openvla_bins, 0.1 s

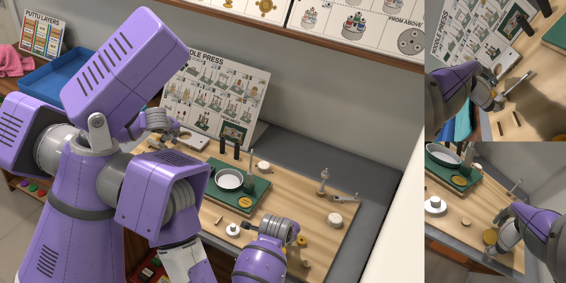R 193 300 1259, -1 76 65, 52 -55 65, 63, tips 15 8 125, 23 86 125, 6 86 125, -10 40 66. L -164 0 1574, -29 60 75, -52 55 -65, 47, tips 15 -16 124, 24 -77 125, 7 -78 126, -10 -41 66. Base. Camera 1100, 1 -76 -65

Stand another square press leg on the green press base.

128 128 128 128 128 128 168 128 128 128 128 128 128 128 128 128 128 128 128 121 125 131 129 126 131 124 128 128 128 128 128 128 128 128 128 128 128 128 128 128 128
